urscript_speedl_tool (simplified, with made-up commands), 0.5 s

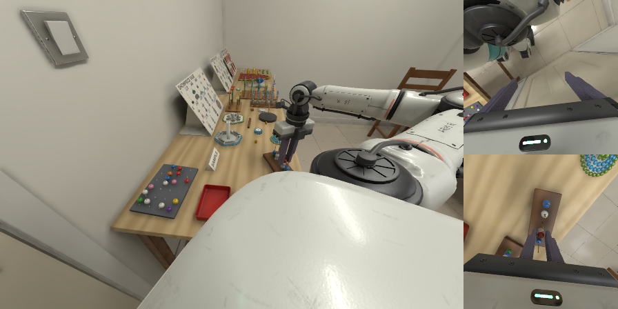R 211 416 474, 0 100 0, 95 0 32, 23. L -251 196 -269, 0 100 0, -50 0 -87, 128. Base. Head -60 39. Camera 486, 0 63 77, 100 0 0

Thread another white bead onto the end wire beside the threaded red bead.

right: speedl(in_tool([0.000, -0.002, -0.114, 0.00, 0.00, 0.00]), a=5)
right: rq_move(209)
left: speedl(in_tool([0.000, 0.000, 0.000, 0.00, 0.00, 0.00]), a=5)
left: rq_move(0)
set_base([0.000, 0.000, 0.000])
set_head([0.00, 0.00])
